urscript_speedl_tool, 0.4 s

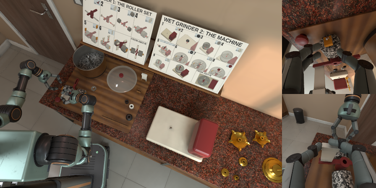R -515 1114 455, -86 40 32, 25 -23 94, 25, tips 0 -23 145, 12 7 141, -12 30 147. L -605 1191 563, 46 87 -15, 56 -15 82, 35, tips 0 27 145, 12 -26 147, -12 -26 146. Base. Camera 1300, 0 92 38, 100 0 0

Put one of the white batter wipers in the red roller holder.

speedl(in_tool([-0.007, -0.002, 0.003, 0.00, 0.00, 0.00]), a=5) # right
rq_move(236) # right
set_thumb([0.000, 0.000, 0.000]) # right
set_index([0.000, 0.000, 0.000]) # right
set_middle([0.000, 0.000, 0.000]) # right
speedl(in_tool([0.000, 0.000, 0.000, 0.00, 0.00, 0.00]), a=5) # left
rq_move(184) # left
set_thumb([0.000, 0.000, 0.000]) # left
set_index([0.000, 0.000, 0.000]) # left
set_middle([0.000, 0.000, 0.000]) # left
set_base([0.000, 0.000, 0.000])
